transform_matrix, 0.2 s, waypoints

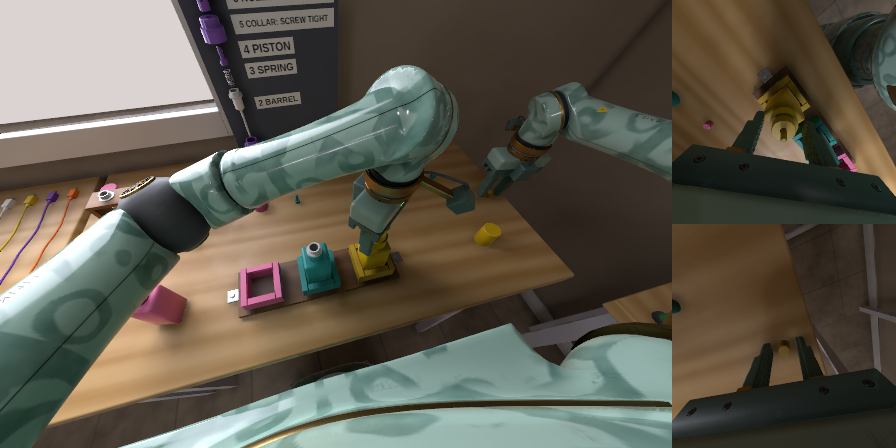R 445 -505 17, 0 1 -100, -15 -99 -1, 33. L 340 -137 115, 0 0 -100, -62 79 0, 53. Base. Camera 159 -19 444, 55 -14 -82, -25 -97 0
right matrix: 0.988 -0.152 0.001 0.445 -0.152 -0.988 0.006 -0.505 0.000 -0.007 -1.000 0.017; gripper: 0.033
left matrix: -0.786 -0.618 0.000 0.340 -0.618 0.786 -0.002 -0.137 0.001 -0.001 -1.000 0.115; gripper: 0.053
base: 0.000 0.000 0.000

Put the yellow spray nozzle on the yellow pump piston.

right matrix: 0.988 -0.151 0.002 0.445 -0.151 -0.988 0.006 -0.505 0.001 -0.007 -1.000 0.016; gripper: 0.000
left matrix: -0.459 -0.888 0.000 0.339 -0.888 0.459 -0.010 -0.136 0.009 -0.004 -1.000 0.125
base: 0.000 0.000 0.001
